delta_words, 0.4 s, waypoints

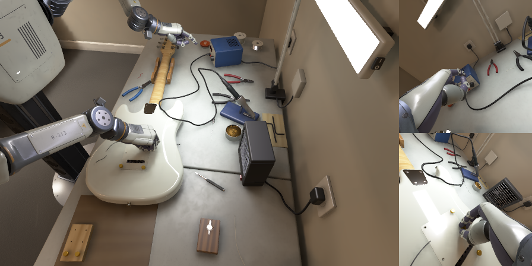R -181 637 431, -1 100 0, 92 1 39, 3, tips 15 38 124, 24 53 125, 7 58 126, -10 40 64, -22 39 58. L -79 578 938, 36 93 9, -90 37 -22, 0, tips 33 -78 94, 29 -110 121, 5 -40 64, -10 -37 59, -22 -37 54. Base. Camera 716, 0 79 61, 100 0 0

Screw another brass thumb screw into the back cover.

R right 2 cw 54 close 3t502508497i498495498m499491496r500500496l501500497 L away 1t500500500i500500500m500500500r500500500l500500500 B500500500
